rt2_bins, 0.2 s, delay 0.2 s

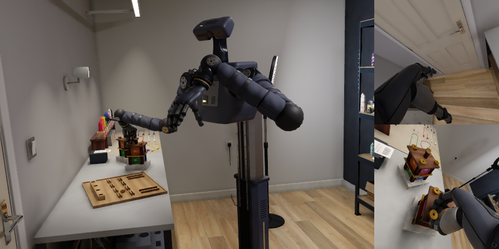R 228 -757 182, -1 -1 -100, -77 -63 2, 22, tips 14 28 125, 24 66 125, 6 65 125, -10 43 56, -22 42 51. L 457 319 436, 0 0 -100, -100 0 0, 96, tips 15 12 123, 21 -106 124, 4 -106 125, -13 -107 122, -28 -104 102. Base. Camera 1070 1307 625, -52 -84 -16, -84 54 -6

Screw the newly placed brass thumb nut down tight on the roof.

0 128 129 132 129 127 160 185 128 128 128 128 128 128 128 129 128 128 126 133 129 126 132 128 128 128 128 128 128 0 128 128 128 128 128 128 128 128 128 128 128 128 128 128 128 128 128 128
